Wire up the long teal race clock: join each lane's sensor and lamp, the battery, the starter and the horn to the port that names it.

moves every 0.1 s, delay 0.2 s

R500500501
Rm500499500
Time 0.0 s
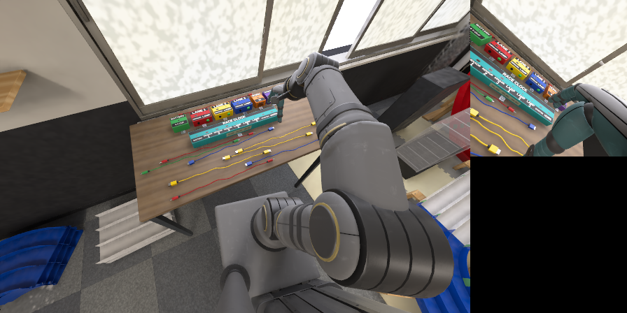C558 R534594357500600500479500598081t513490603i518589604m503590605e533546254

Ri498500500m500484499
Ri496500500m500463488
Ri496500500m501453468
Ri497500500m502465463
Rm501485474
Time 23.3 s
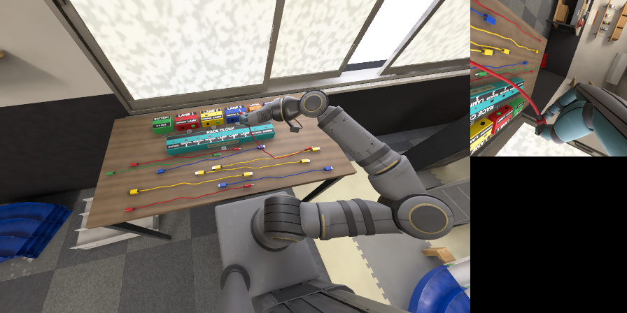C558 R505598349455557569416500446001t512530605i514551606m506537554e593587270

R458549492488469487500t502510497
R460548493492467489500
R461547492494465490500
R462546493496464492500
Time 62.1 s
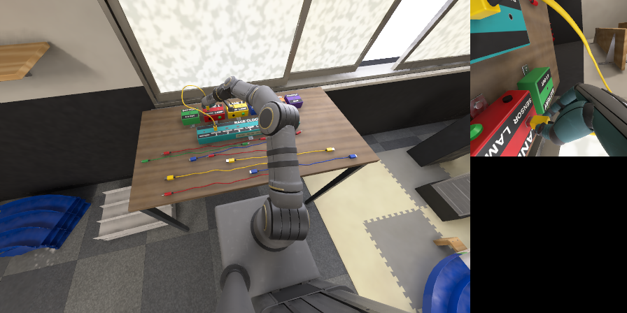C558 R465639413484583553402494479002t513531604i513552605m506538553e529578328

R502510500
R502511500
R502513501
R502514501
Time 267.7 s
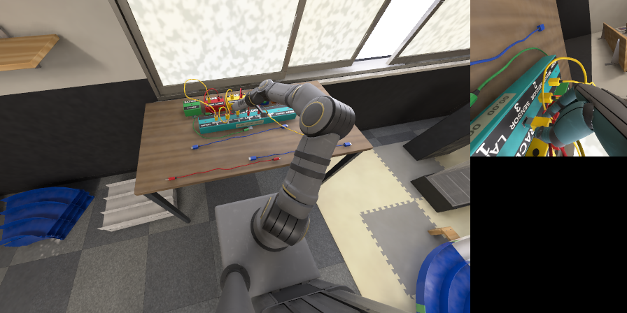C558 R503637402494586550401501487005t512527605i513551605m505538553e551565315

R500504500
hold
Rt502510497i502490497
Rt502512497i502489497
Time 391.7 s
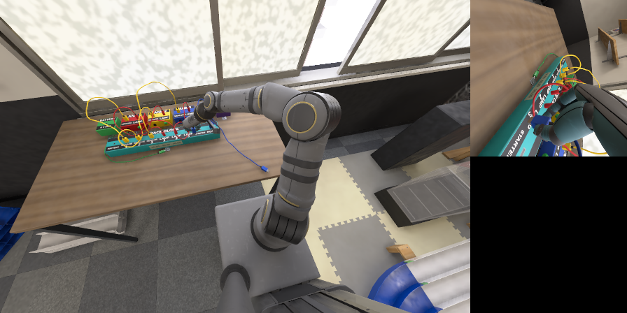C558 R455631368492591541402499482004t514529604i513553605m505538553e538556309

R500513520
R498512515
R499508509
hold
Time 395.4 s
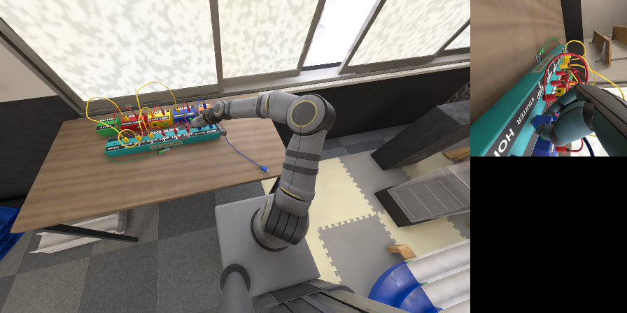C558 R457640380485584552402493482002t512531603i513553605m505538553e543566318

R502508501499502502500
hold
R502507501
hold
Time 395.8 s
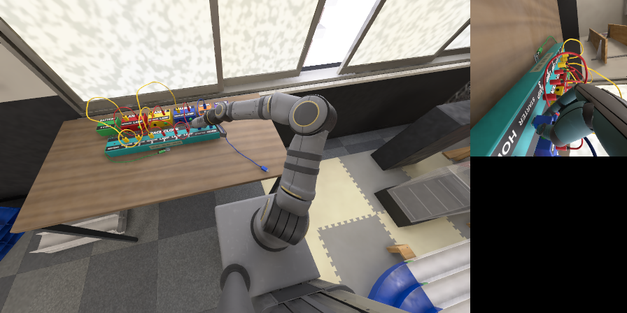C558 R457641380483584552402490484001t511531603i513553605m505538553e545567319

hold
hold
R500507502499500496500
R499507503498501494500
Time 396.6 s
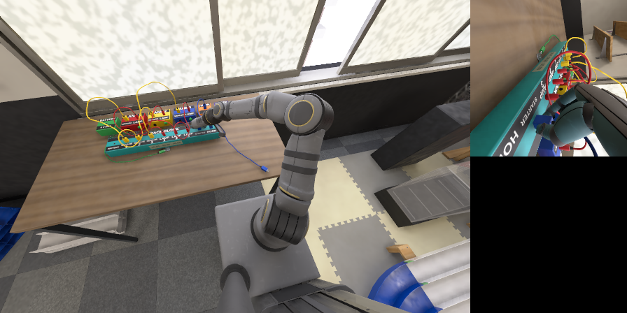C558 R457641380487585551401494485002t512531603i513553605m505538553e542566319

R502511502499502501500
R502512502t506532482
R501512502
hold
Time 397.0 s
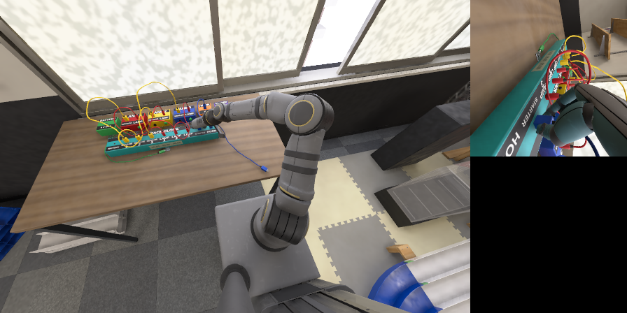C558 R457642380487585551401492487001t511532603i513553605m505538553e542566319

hold
R501510503
hold
R501509503t506524488i505473487
R501504502t502509497i502490497
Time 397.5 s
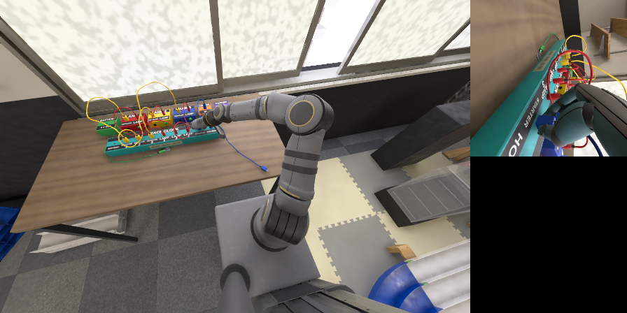C558 R457643380486585551401492487001t509532603i513553605m505538553e542566319

R501500501t500499500i500501500
R500499501t501498500
Rt501498500i500501500
Rt501498500i500501500
Rt501493501i500505500m500500501
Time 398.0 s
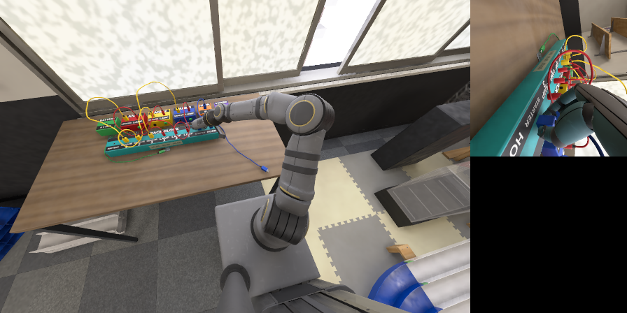C558 R457642380487585551401492487004t509530603i513556606m505538553e543566318

Rt502490501m500499505
Rt502493501i500503500m500500505
Rt502496501i500499500m500500505
R501498499m500500505
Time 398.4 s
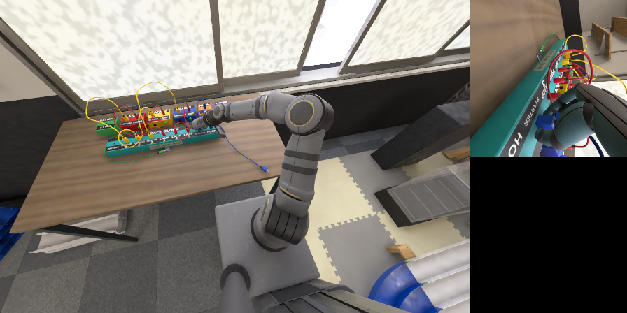C558 R457642380487585551401492488012t510524604i513560606m505537554e542566318

R502492495m500499503
R503485490t502500500m500500503
R505475482t501500500
R508469475499499500500
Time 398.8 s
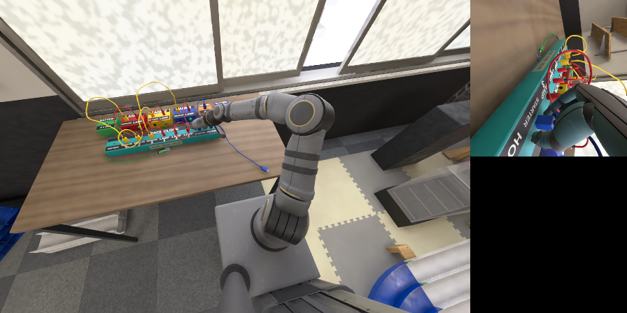C558 R457642379487585551401492488016t512520605i513559606m505537561e543565318

R512464469496498499500
R517463465493496499500
R524466461488493497500
R531471459483490496500
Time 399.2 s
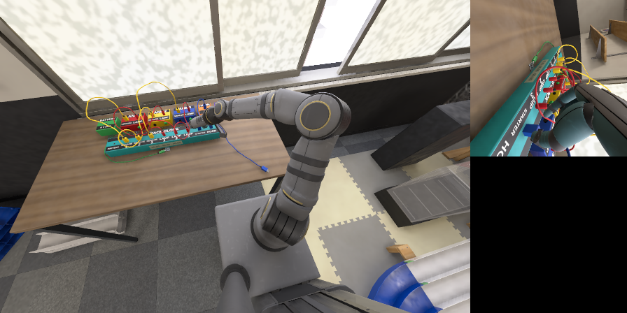C558 R460632372487586550401492487015t513520605i513559606m505537562e546558309

R537480459478487494500e516493474
R541490459475485493500
R544502460472483491500
R545510462471482489500
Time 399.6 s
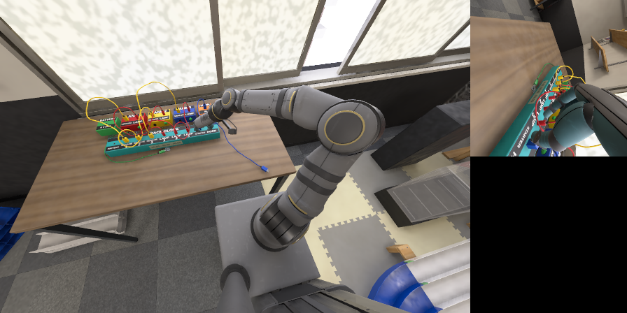C558 R469622358487593534403494479015t513520605i513559606m505537562e552553298

R545516467471482487500
R544519472471482485500
R542521478472482484500
R541523483472482482500
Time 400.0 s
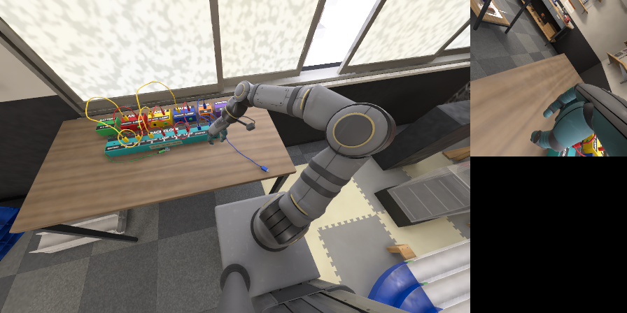C558 R484624343494600501408495461015t513520605i513559606m505537562e555554298

R539523489473482481500
R537524494474483480500
R535524500476483479500
R534524505477483477500
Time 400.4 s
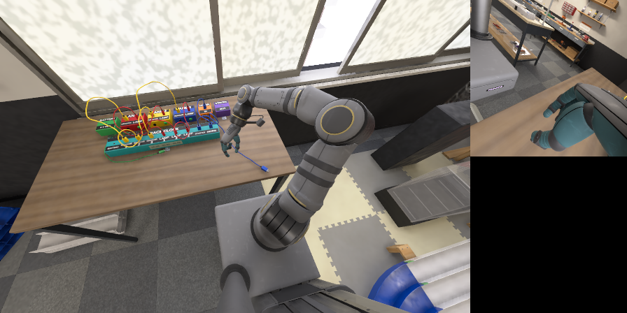C558 R498631336516594470417497445015t513520605i513559606m505537562e555561308

R533525509478483476500
R531525512480483476500
R527522512483485478500
R522518511487487482500
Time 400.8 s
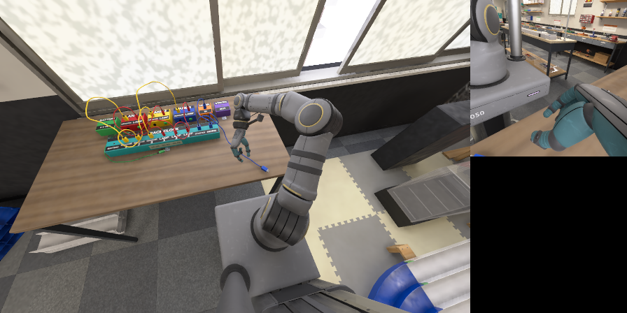C558 R511639336545576452428498430015t513520605i513559606m505537562e550573322

R514511507492492488500
R507506504
hold
hold
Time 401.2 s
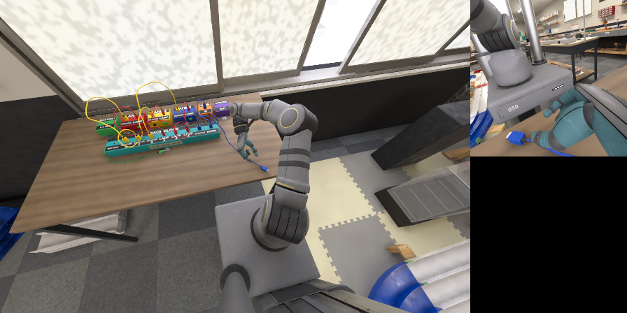C558 R519644339566555449439499421015t513520605i513559606m505537562e543583330

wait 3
R500500499
R500501499
hold
hold
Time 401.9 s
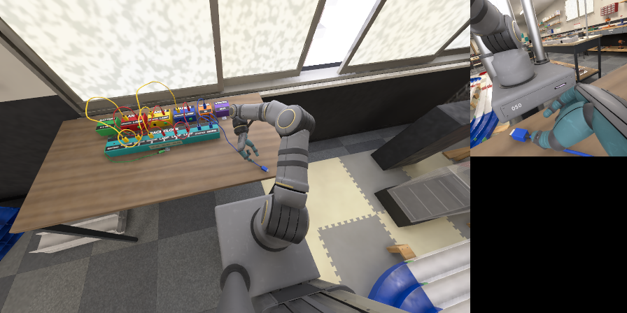C558 R520645339568553449440500420015t513520605i513559606m505537562e543584330

hold
R506503496501500501500t500501500i500499500
R513507491502500503500t500505499i500494499
R520512486503500505500t500502500i500498500
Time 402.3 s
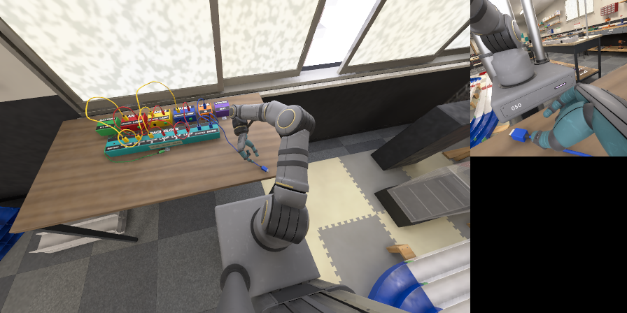C558 R520645339568553450440500420015t513520605i513559606m505537562e543584330

R522515484504500506500t500506499i500494499m500500499
R521516485504500505500t500499500i500501500m500499500
R517515488503500504500m500500501
R513513491m500500501
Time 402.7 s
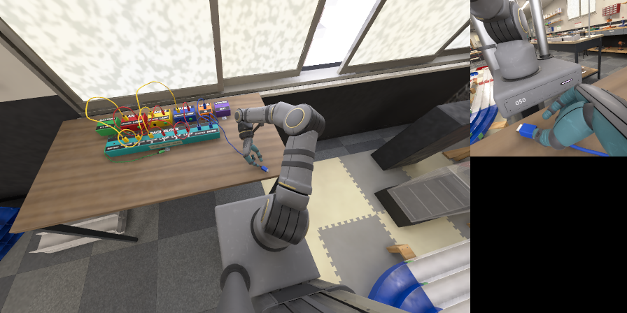C558 R526650335565559452440500420009t513524604i513554605m505537562e547582328

R508510494501499502500
R505506497
hold
hold
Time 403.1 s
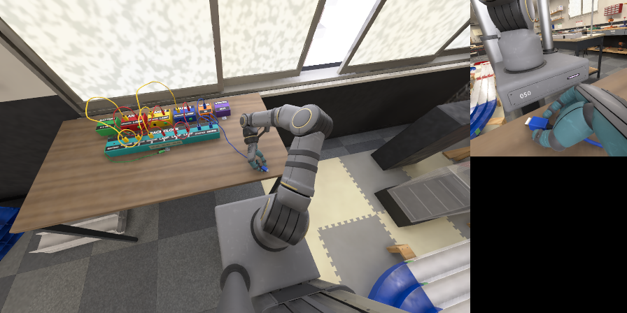C558 R530654332563562453441500420012t513522604i513556605m505537563e551581326

Rt499502500i500498500
Rt499504500i500496500
hold
Rt499504500i500495500
Rt499504500i500495500
Rt499504500i500495500
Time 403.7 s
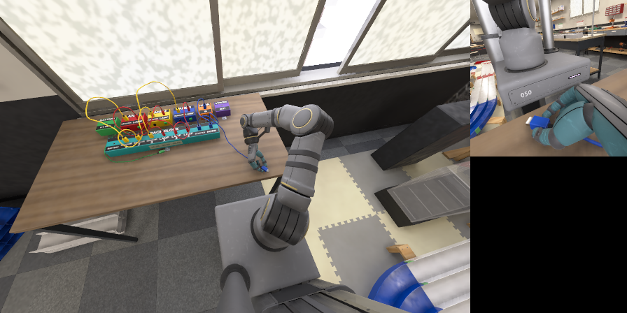C558 R530654332563562454441500419008t514525604i513554605m505537563e552580326

Rt499502499i500496499
Rt500508497i501491496m500500498
Rt500514495i502485494m500500497
Rt500516495i502485494
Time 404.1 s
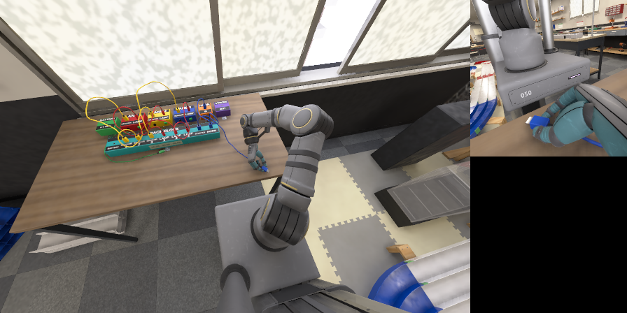C558 R530654332563562453441500419006t514526605i513552606m505537563e552580326

R500499500m500500497
R500489501
R500477501m500500497
R500466501t501510497i502490497
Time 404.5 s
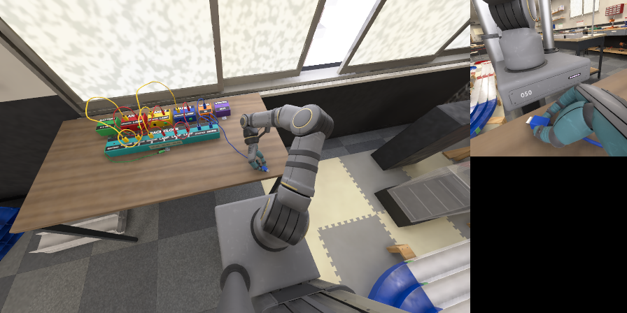C558 R530654332563562454441500419004t514527604i513550605m505537559e552580326

R500465500t501506498i501494498m500500497
R500475500
R500487500t501508498i501492498m500500498
Rt500507498i501494498m500500498
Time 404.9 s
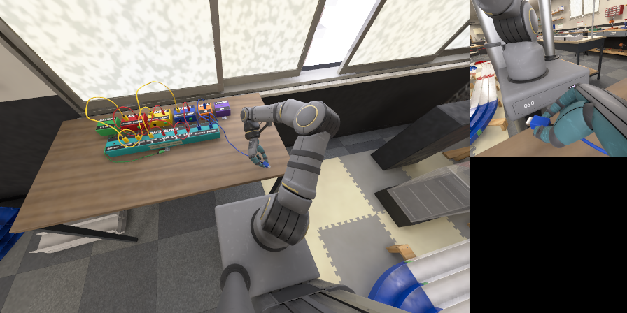C558 R530644332563562454441500419005t513527604i513551605m506537556e552575323

hold
Rm500501499
hold
hold
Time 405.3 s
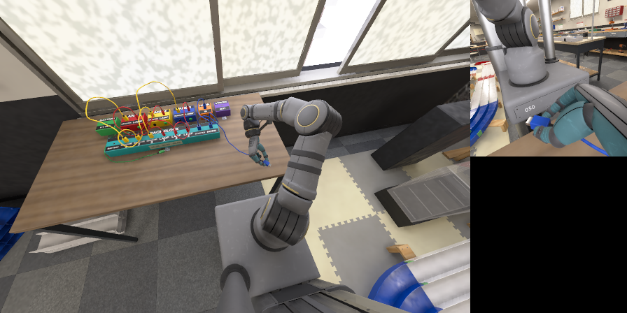C558 R530642332563562454441500419005t513527604i513551605m506537554e552573321

hold
R497496506504503505500
R493492514508507510500
R488487523514511517500
R485484528518513521500
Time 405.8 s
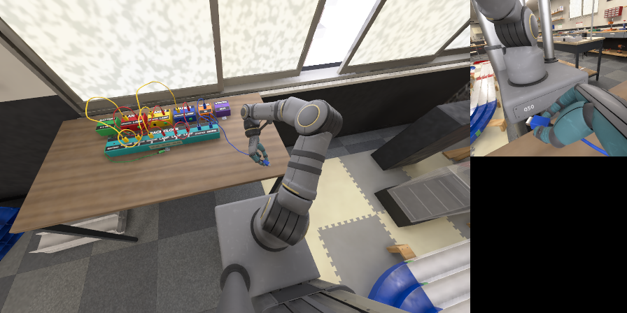C558 R530641333561564454440500420005t513527604i513551605m506538554e552573321

R483482531521515523500e517488482
R483482531523515523500t501506498
R482482531524515522500t501508498i501492498
R482482531525515521500t501510497i501490497m500500499
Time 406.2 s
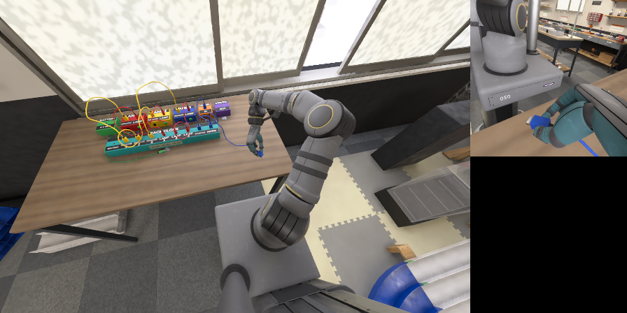C558 R524637342536585462428500431005t513527604i513551605m506538554e555569317

R482483531526516520500t502511497i502489497
R482484531527516519500t501513496i502487496
R482484530528516518500t501514495i502486495
R481484530528516517500t501515495i502485494
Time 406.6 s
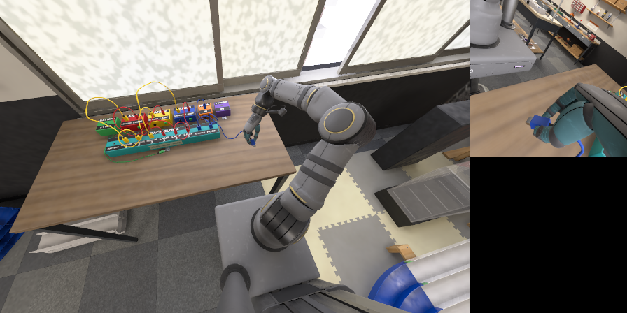C558 R517632354509599486417500445005t514527604i513551605m506538553e560565309

R481485530529515515500
R480487530529515513500
R480490531528515511500
R480493533526514510500
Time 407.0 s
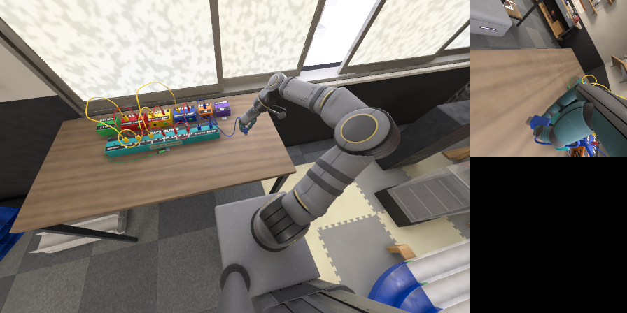C558 R509626365491598519408499460004t514527604i513550605m506538553e564561300

R480497538522511508500
R480501543518508506500
R480506548512504504500
R481509552508502502500
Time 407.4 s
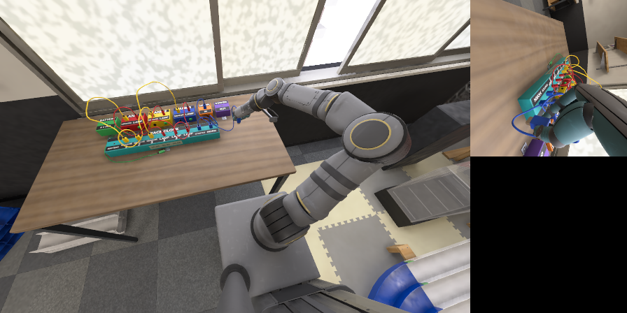C558 R503624378486587548403498474004t514527604i513550605m506538553e566560296

R481512554505501501500
R481513554
R481513554503501500500
R481513553503500500500
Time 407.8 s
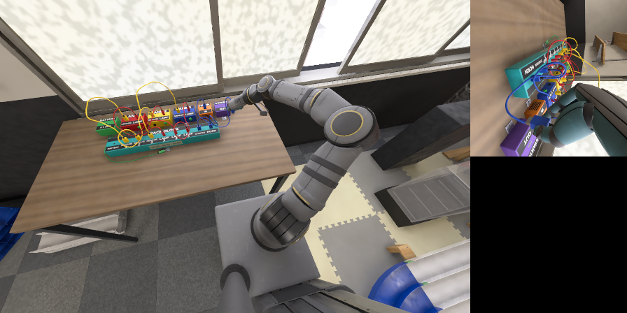C558 R496626396485581556403498477004t514527604i513550605m506538553e563566308

R480514550503500501500
R480515545503500501500
R479516535504500500500
R479516524505500500500
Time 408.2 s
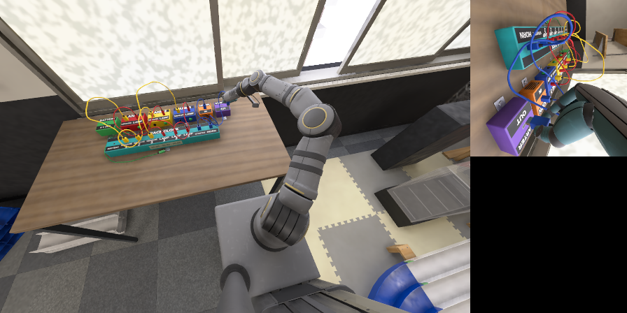C558 R490630414484580559403497477004t514527604i513550605m506538553e555577322

R481515514
R485513507504501501500
R490508502t501510497i502490497
Rt501506498i501494498
